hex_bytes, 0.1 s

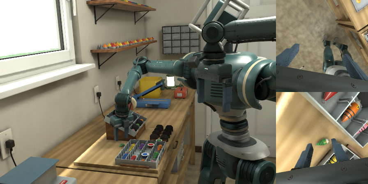R -111 532 1352, -10 98 16, 83 -1 56, 47. L 215 227 820, 0 100 0, -39 0 92, 110. Base. Camera 603, -1 22 98, 100 5 0

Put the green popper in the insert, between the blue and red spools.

7F37FC82F8207F877C8D3800800800800800800000800800800
